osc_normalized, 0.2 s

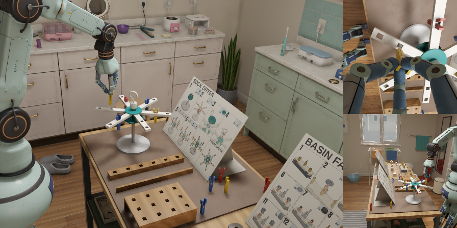R 397 173 278, 7 5 -100, 85 -52 4, 5, tips 0 -11 147, 9 5 147, -9 5 147. Base. Camera 5 -1126 910, 41 78 -48, 90 -44 6

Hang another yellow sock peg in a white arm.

[0.002, 0.016, -0.052, -0.008, -0.009, 0.004, 1.00, 0.000, 0.000, 0.000, 0.000, 0.000, 0.000, 0.000, 0.000, 0.000, 0.000, 0.000, 0.000]
